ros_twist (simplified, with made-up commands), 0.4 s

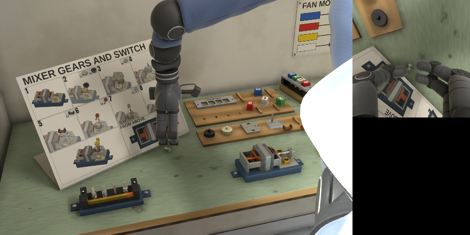R 518 -566 49, 0 0 -100, -20 98 0, 16, tips 0 -20 159, 15 19 160, -15 18 160. Base. Camera 184 333 662, 29 -82 -50, -95 -31 -5

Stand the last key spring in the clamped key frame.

twist: {linear: {x: 0.006, y: -0.002, z: -0.013}, angular: {x: 0.00, y: 0.00, z: 0.00}}
gripper: {position: 0.015}
thumb: {thumb_x: 0.000, thumb_y: 0.000, thumb_z: 0.000}
index: {index_x: 0.000, index_y: 0.000, index_z: 0.000}
middle: {middle_x: 0.000, middle_y: 0.000, middle_z: 0.000}
cmd_vel: {linear: {x: 0.000, y: 0.000}, angular: {z: 0.000}}
